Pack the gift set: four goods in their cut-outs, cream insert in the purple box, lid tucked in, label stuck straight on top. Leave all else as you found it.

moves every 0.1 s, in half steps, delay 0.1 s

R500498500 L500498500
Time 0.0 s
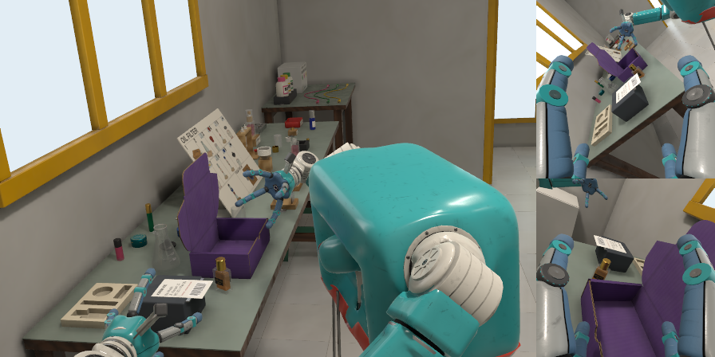C518 R484628608440511421426530560126t500427623i572500623m500572623r428500623e568658614 L444625466520512597598500480126t500573623i573500623m500427623r427500623e499645403

R502494500 L500494500
R502486500e492498497 L502484500e502486496
R502476500e487490493 L502474500e504472496
R500466500e487478493 L502464500e504460496
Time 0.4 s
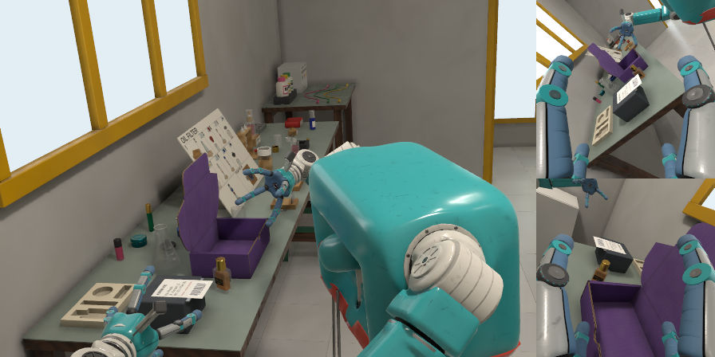C518 R484626608440511421426530560126t500427623i572500623m500572623r428500623e567658614 L444623466520512597598500480126t500573623i573500623m500427623r427500623e499644403

R500458500e489470495 L502458500e502454498
R502448500e488466499 L502448500e502448496
R502444500e490464503 L500444500e500448496
R500450500e492464503 L500450500e500452498
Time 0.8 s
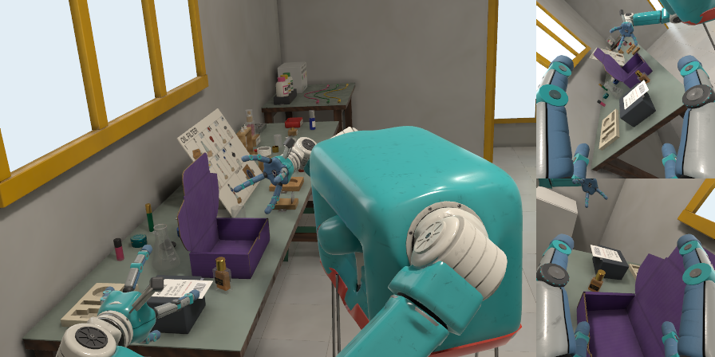C518 R484616608440511421426530560126t500427623i572500623m500572623r428500623e565652613 L444613466520512597598500480126t500573623i573500623m500427623r427500623e499634402

R500460500e494466497 L502458502e502458500
R502460500e496466496 L502460500e504458500
R502456500e496464498 L500458500e502456500
R500458500e496464498 L500460500e502458500
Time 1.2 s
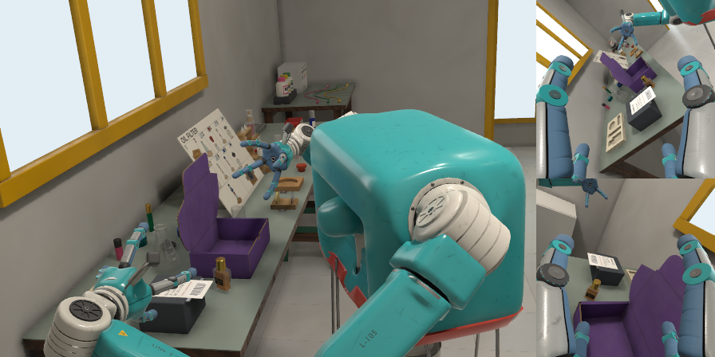C518 R484607608440511421426531560126t500427623i572500623m500572623r428500623e563644613 L444603466520512597598500480126t500573623i573500623m500427623r427500623e499624401

R500458500e496464498 L500458502e502458500
R500460500e496464496 L502458500e502458500
R502458502e496464496 L502456500e502456500
R502458502e496462496 L502458500e502456500
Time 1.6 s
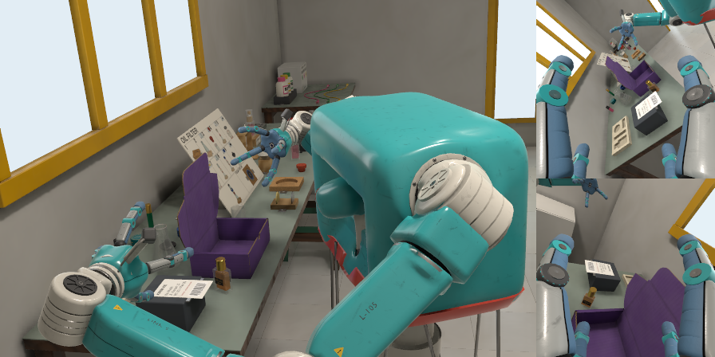C518 R484598608440511421426530560126t500427623i572500623m500572623r428500623e562636613 L444595466520512597598500480126t500573623i573500623m500427623r427500623e499614401

R500456500e496462498 L500456500e502456500
R500458498e496462498 L500458500e500458500
R500456500e496462498 L500456500e500458500
R502456500e496462498 L502456500e502456500
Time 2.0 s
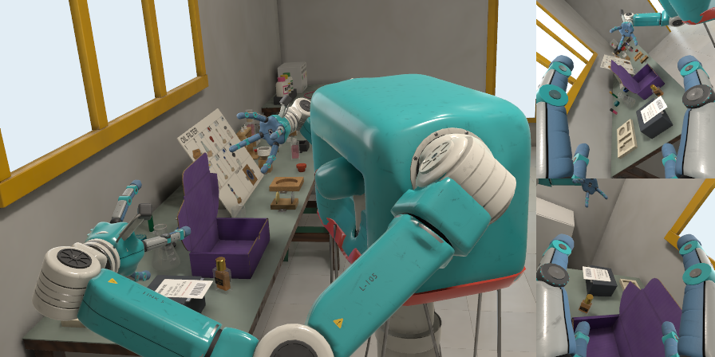C518 R484589608440511421426530560126t500427623i572500623m500572623r428500623e561628613 L444586466520512597598500480126t500573623i573500623m500427623r427500623e500605401

R502456500e496462498 L502456500e502456498
R502458500e496464496 L500460500e502458498
R500460500e496464496 L500460500e502458500
R500466500e497466492 L502464500e502462500
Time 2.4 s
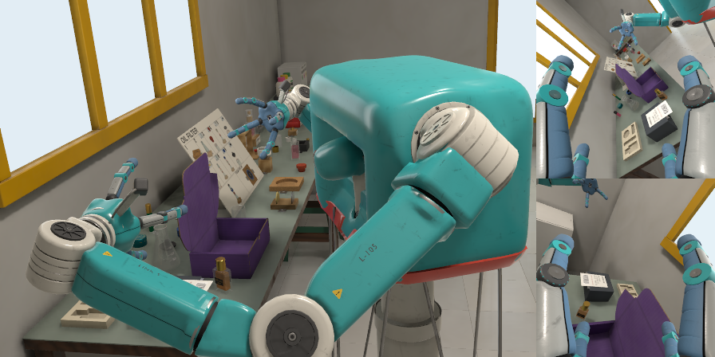C518 R484580608440511421426530560126t500427623i572500623m500572623r428500623e560619613 L444577466520512597598500480126t500573623i573500623m500427623r427500623e500595401

R502474500e497472490 L502474500e504468500
R502486500e495486492 L502486500e502482500
hold
hold
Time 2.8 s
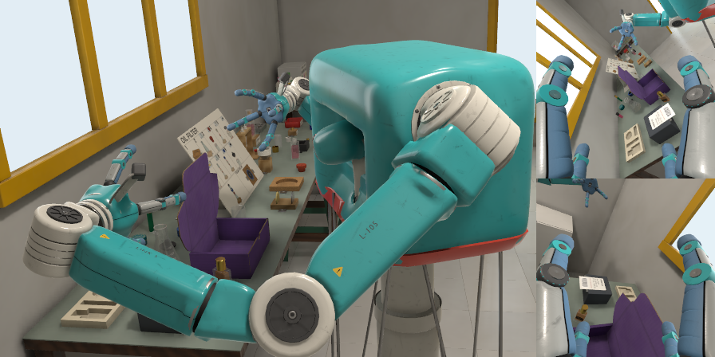C518 R484576608440511421426530560126t500427623i572500623m500572623r428500623e560614611 L444573466520512597598500480126t500573623i573500623m500427623r427500623e500589401

hold
hold
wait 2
R500494500498500500500
R498488498494500499500
